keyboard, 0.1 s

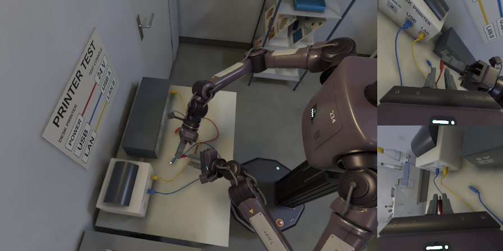R -45 882 333, -38 60 -71, -12 73 68, 10. L 9 864 305, -69 59 42, -9 -65 76, 21. Base. Camera 1027, 0 88 47, 100 0 0

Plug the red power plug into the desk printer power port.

R> r1 s2 k1 e1 x10
